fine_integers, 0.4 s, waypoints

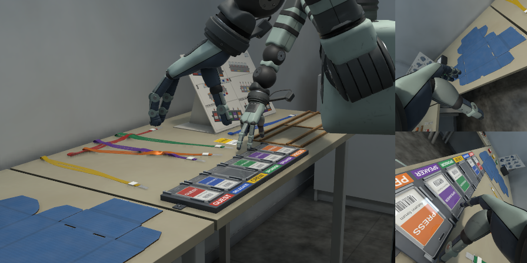R 304 -274 37, -2 -5 -100, 37 93 -5, 81, tips 6 -22 98, 18 85 105, 4 120 94, -8 36 47. L 328 457 271, 0 0 -100, -100 0 0, 81, tips 13 10 103, 18 -89 104, 3 -90 105, -11 -90 102. Base. Camera 173 1155 427, 20 -95 -24, -98 -20 -2
30403,-27397,3747,-5922,-30704,826,8060,635,-2183,9761,1782,8538,10547,394,11964,9380,-838,3600,4722,32768,45670,27059,22207,-22195,-6,8060,1261,1028,10332,1775,-8901,10426,335,-8950,10525,-1055,-9013,10209,0,0,0

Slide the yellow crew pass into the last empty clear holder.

34257,-32009,5512,-6048,-30713,627,6574,1226,69,10448,2007,7618,10561,543,7835,10550,-838,3400,5522,32767,45705,27042,22197,-22189,-20,8060,1261,1028,10332,1775,-8901,10426,335,-8950,10525,-1055,-9013,10209,27,6,-1
